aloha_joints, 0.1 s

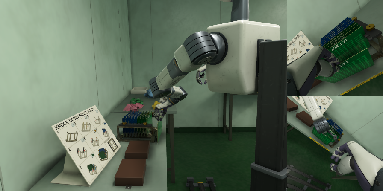R joints 70 79 -69 115 98 -58 -18, 480 -300 1174, 0 0 -100, 64 76 0, 11, tips 15 34 124, 23 60 125, 6 60 125, -10 40 66, -22 39 59. L joints 60 -4 -91 60 20 -97 116, 606 -9 950, 13 13 -98, -68 -71 -18, 0, tips 15 -39 125, 24 -53 126, 6 -54 125, -10 -40 66, -22 -39 59. Torso joints 873. Base. Camera -451 847 1336, 81 -56 -16, -58 -82 -5
[1.050, -0.074, -1.585, 1.040, 0.346, -1.698, 2.021, 0.00, 0.015, -0.039, 0.125, 0.024, -0.053, 0.126, 0.006, -0.054, 0.125, -0.010, -0.040, 0.066, -0.022, -0.039, 0.059, 1.224, 1.380, -1.197, 2.000, 1.714, -1.007, -0.314, 0.12, 0.015, 0.034, 0.124, 0.023, 0.060, 0.125, 0.006, 0.060, 0.125, -0.010, 0.040, 0.066, -0.022, 0.039, 0.059, 0.873, 0.000, 0.000, 0.000]

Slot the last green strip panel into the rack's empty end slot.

[1.069, -0.060, -1.568, 1.086, 0.354, -1.736, 2.009, 0.00, 0.017, -0.059, 0.117, 0.021, -0.043, 0.122, 0.006, -0.047, 0.121, -0.010, -0.040, 0.063, -0.021, -0.039, 0.056, 1.224, 1.380, -1.197, 2.002, 1.712, -1.007, -0.311, 0.12, 0.015, 0.034, 0.124, 0.023, 0.060, 0.125, 0.006, 0.061, 0.125, -0.010, 0.040, 0.065, -0.021, 0.039, 0.060, 0.873, 0.000, 0.000, 0.000]
